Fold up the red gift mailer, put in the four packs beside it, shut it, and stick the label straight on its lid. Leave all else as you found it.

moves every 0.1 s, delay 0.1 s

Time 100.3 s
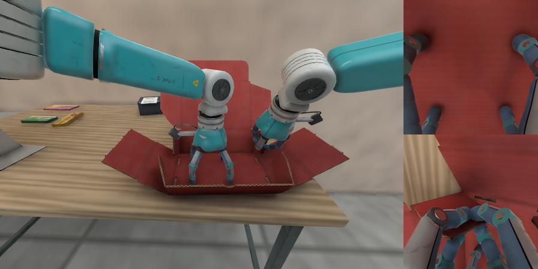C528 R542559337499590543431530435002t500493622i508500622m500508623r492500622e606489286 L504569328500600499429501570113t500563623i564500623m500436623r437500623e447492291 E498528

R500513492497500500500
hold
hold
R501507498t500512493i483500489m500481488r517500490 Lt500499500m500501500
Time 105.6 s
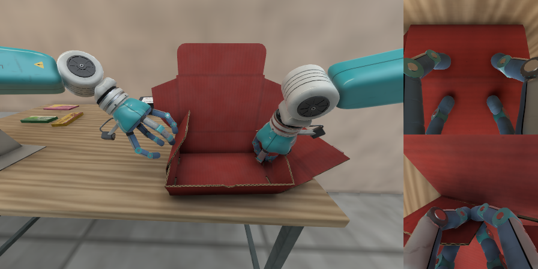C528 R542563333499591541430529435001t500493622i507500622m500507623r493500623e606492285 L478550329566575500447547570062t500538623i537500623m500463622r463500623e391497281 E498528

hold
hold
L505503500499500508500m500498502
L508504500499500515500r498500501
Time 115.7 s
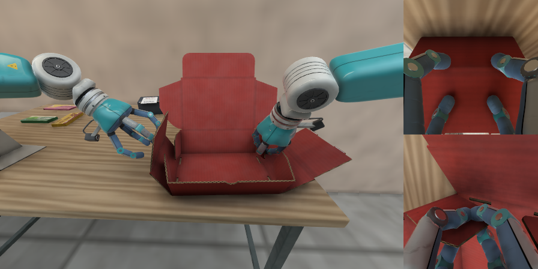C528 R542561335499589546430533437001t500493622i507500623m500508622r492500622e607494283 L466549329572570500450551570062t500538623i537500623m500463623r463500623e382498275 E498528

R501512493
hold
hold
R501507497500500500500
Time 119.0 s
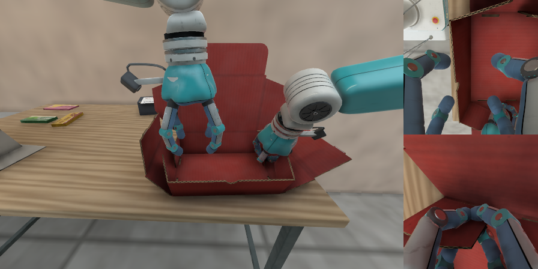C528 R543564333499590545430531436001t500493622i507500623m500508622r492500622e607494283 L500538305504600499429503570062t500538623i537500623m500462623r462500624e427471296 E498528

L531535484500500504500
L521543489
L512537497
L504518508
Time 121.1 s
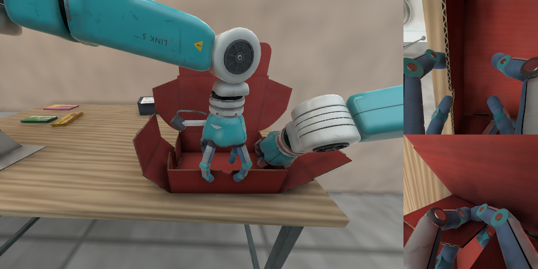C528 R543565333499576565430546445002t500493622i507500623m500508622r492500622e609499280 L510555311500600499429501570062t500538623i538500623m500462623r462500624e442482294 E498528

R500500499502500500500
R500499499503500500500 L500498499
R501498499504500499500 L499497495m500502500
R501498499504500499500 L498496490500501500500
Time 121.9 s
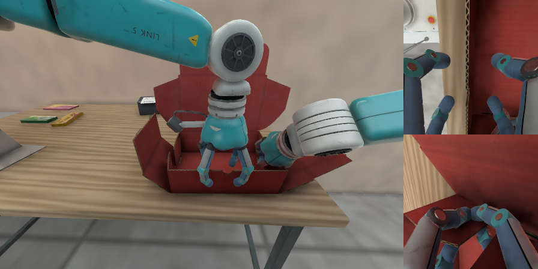C528 R543564333499573568430548447002t500493622i507500623m500508622r492500622e609500279 L509554306500600499430501571062t500538623i538500623m500462623r462500624e440481294 E498528

hold
hold
L496478502
L489458505
L478455509500500497500
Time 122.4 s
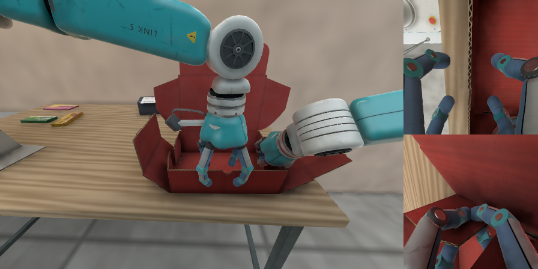C528 R543564333499573568430548447002t500493622i507500623m500508622r492500622e609500279 L506545308500600500430500571062t500538623i538500623m500462623r462500624e437476295 E498528

L468463512500501493500
Ri478500484m500480487r521500485 L461469515500501491500
L458473516500500491500
L457476517500500491500
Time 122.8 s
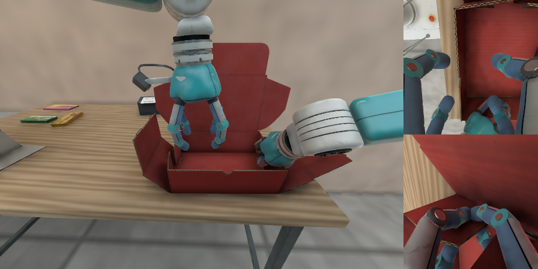C528 R543564333499573568430548447002t500493622i507500623m500508622r492500622e609500279 L493533313510599500431507572062t500538623i538500623m500462624r462500624e416469295 E498528

L457479516499500490500
L457488515500500487500
L457497514500500484500
L458503513500500483500
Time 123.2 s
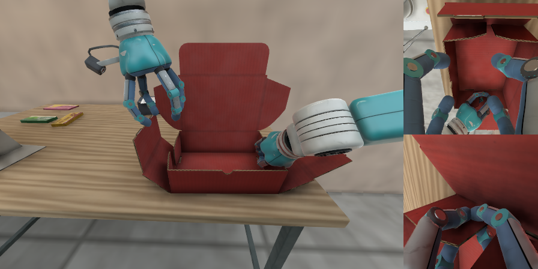C528 R543564333499573568430548447002t500493622i507500623m500508622r492500622e609500279 L475526321528596499433520572062t500538623i538500623m500462624r462500624e393472287 E498528

L458506513500500482500
L459508512500500482500
L463512511501500483500
L475524510501500484500
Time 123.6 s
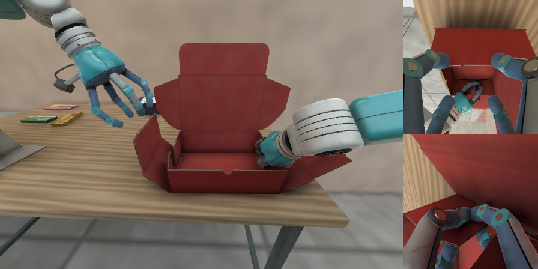C528 R543564333499573568430548447002t500493622i507500623m500508622r492500622e609500279 L458529327552585499441537571062t500538623i538500623m500462624r462500624e377481276 E498528

L487538508500500486500
L497547506500500487500
L504546505500500489500
L515527502500500493500
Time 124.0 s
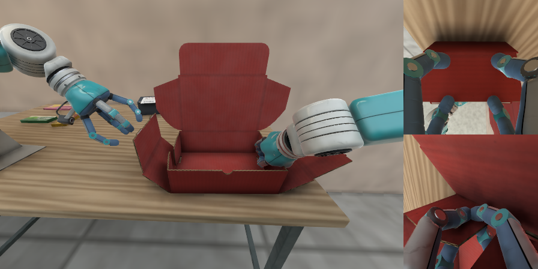C528 R543564333499573568430548447002t500493622i507500623m500508622r492500622e609500279 L454546330569573498450549571062t500538623i538500623m500462624r462500624e378496272 E498528

L524504500
L528492499
L529492499
L529494500
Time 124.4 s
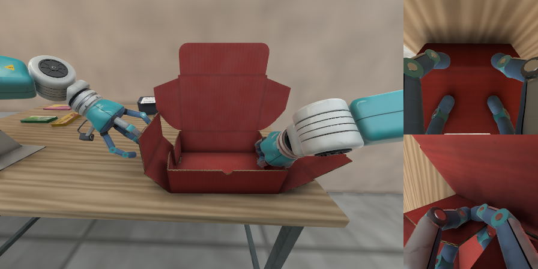C528 R543564333499573568430548447002t500493622i507500623m500508622r492500622e609500279 L464549330572570498452551571062t500538623i538500623m500462623r462500624e383498276 E498528

L528495500500500501500
L524500499500500503500
L521505499501500505500m500499499
L519508499500500506500
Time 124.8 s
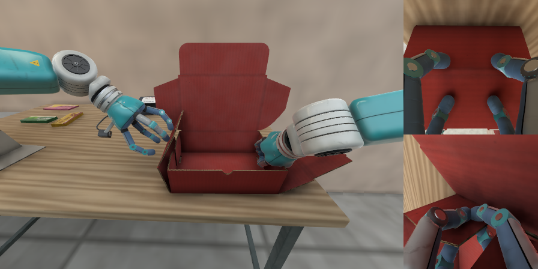C528 R543564333499573568430548447002t500493622i507500623m500508622r492500622e609500279 L475549330570572498451550571062t500538623i538500623m500462623r462500624e389497280 E498528

L517508500500500506500
L511506499500500504500
L504501499500500502500
L501500499m500500501
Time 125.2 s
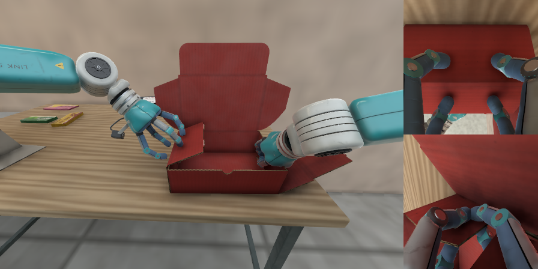C528 R543564333499573568430548447002t500493622i507500623m500508622r492500622e609500279 L481552330565576499447546571063t500538623i538500623m500462623r463500623e394496283 E498528

hold
L501500499500500501500r499500500
L504502499500501507500
L507504500500501513500
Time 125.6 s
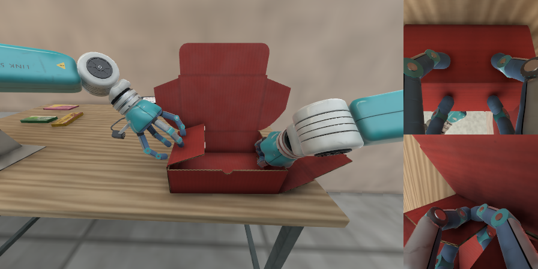C528 R543564333499573568430548447002t500493622i507500623m500508622r492500622e609500279 L481552330563577499446545571063t500538623i538500623m500462623r462500623e395495284 E498528

Rm500481488 L508506500500501516500
L508507500500501517500
L506508500500500516500m500501500
L504508500501500515500
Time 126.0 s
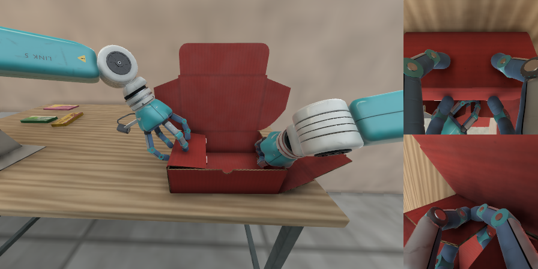C528 R543564333499573568430549447002t500493622i507500623m500508622r492500622e609500279 L484554331545589498439532573063t500538623i538500623m500461623r461500623e405489290 E498528

L502506500501500510500r501500500
hold
hold
hold
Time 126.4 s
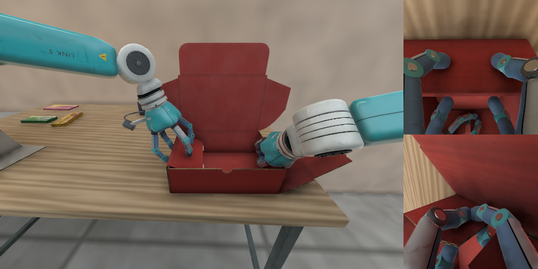C528 R543564333499573568430549447002t500493622i507500623m500508622r492500622e609500279 L484556331535594499436525573064t500538623i538500623m500461623r461500623e408488291 E498528

L501506499500500504500m500503500
L502512499500500508500
L504514499500500510500
L503513500500499510500
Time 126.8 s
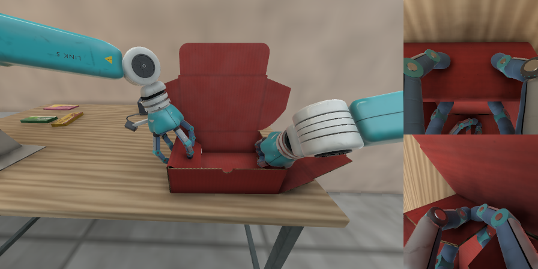C528 R543564333499573568430549447002t500493622i507500623m500508622r492500622e609500279 L485559331528596499434520573063t500538623i538500623m500461623r461500623e413488292 E498528

L502509500r502500500
L500503499500500503500m500503500
hold
L500500499
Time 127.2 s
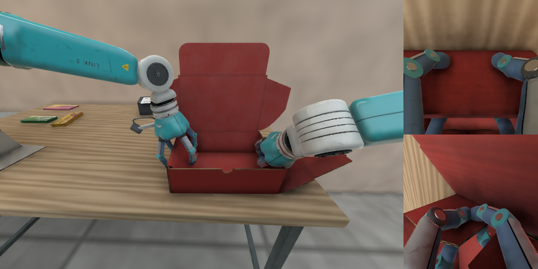C528 R543564333499573568430549447002t500493622i507500623m500508622r492500622e609500279 L486562331521598499433515572063t500538623i538500623m500462623r462500623e417488293 E498528

Lt500499500
Lt500494499i491500499m500510499r509500499
Lt500482495i475500492m500526492r525500492
Lt500472489i461500482m500538482r538500482
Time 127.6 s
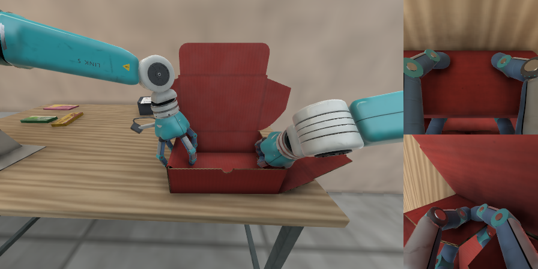C528 R543564333499573568430549447002t500493622i507500623m500508622r492500622e609500279 L486563331521598499433515572058t500537623i537500623m500465623r465500623e417488293 E498528

Lt500473488i461500480m500535481r535500482
Lt500479490i465500480m500527484r528500484
R499499499501500500500i479499485r521499485 Lt500479490
hold
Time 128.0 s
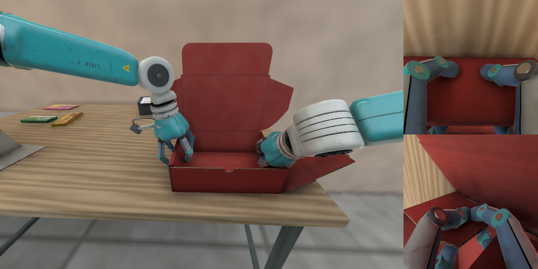C528 R543564333500573568430549448002t500493622i507500623m500508622r492500622e609500279 L485563330520598498433515573028t500523619i526500621m500482618r481500618e417488293 E498528

hold
L503497500t500484492i471500482m500520488r520500488
L502497500t500485492i472500482m500519488r519500488
L501497500
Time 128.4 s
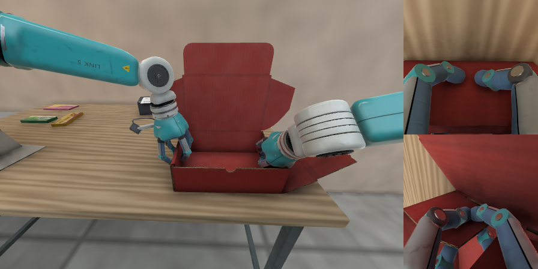C528 R544564333500573568430549448002t500493622i507500623m500508622r492500622e610500279 L485563331519598498433514573011t500515618i518500619m500490616r490500616e417488293 E498528

Lt500485491m500520486r520500486
L500498500i471500481
L499498500
L498498500501499498500
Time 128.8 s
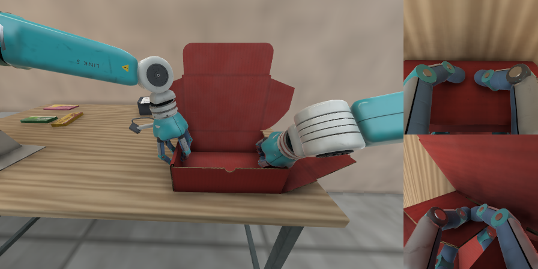C528 R543564333500573568430549448002t500493622i507500623m500508622r492500622e610500279 L484563331519598498433515573011t500515618i517500619m500490617r490500617e416488293 E498528

L497497500501499495500e489499498
L497497500500500492500
L497497500500500491500
L497496500500499490500m500521483r521500483
